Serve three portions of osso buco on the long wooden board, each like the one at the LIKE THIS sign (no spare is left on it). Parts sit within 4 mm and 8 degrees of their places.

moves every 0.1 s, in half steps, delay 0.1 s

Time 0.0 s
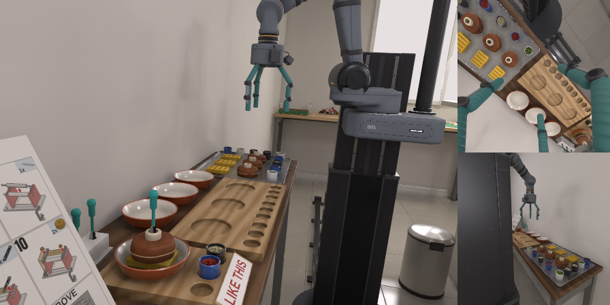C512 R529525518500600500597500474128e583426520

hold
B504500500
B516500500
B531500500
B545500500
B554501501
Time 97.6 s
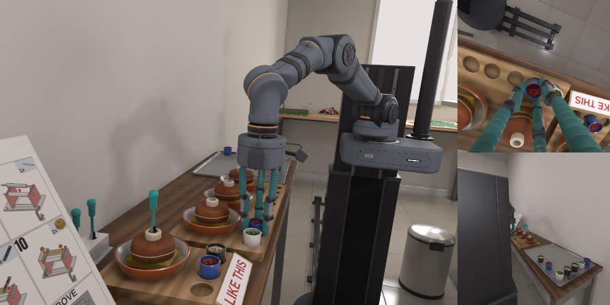C512 R520581423501600500573499432036e562485459

hold
R500500500
R500500500500500500509
hold
hold
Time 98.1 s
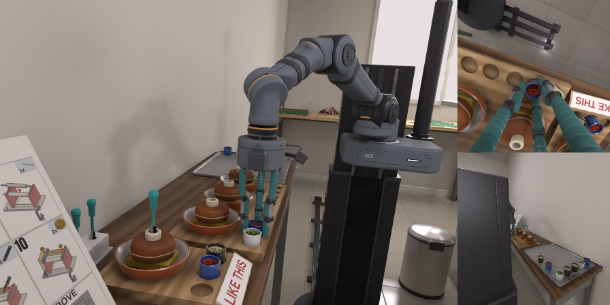C512 R520581423501600499573499432037e562484459

hold
R500496500
R500476500
R500454506
R508448534
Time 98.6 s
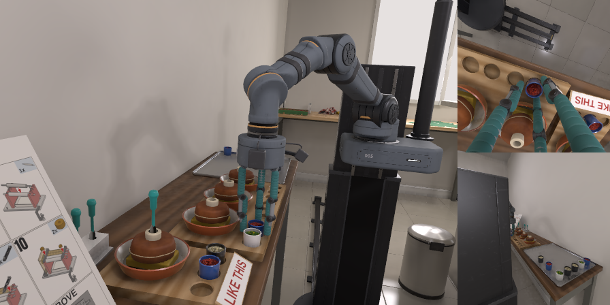C512 R520579423501600499573499432045e562483459

R516456563502500500509
R521472587
R524488601
R524496607
R524498607
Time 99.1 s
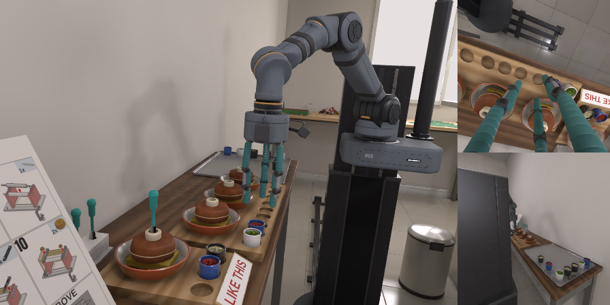C512 R524569444500600499573499432054e570466474

R524498607e525468553
R522498607
R524498605
R524498607
R522498607
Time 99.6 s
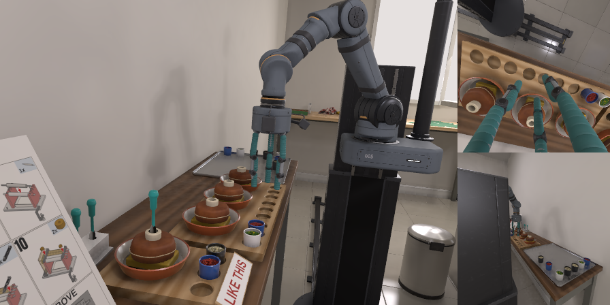C512 R530568470500600499573499432054e576459486

R522496607
R522498607
R522498605
R522498607
R522498607
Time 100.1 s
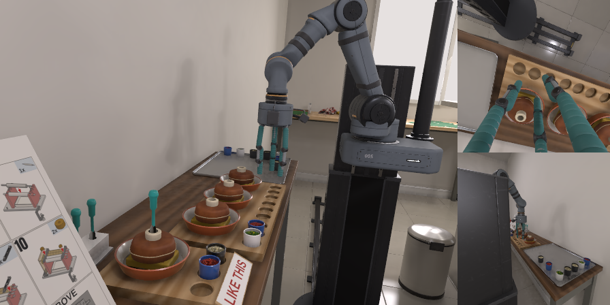C512 R537567499500600499574499432054e580453500

R522496607
R522496607
R522498607
R522498607502500500500
R522498607
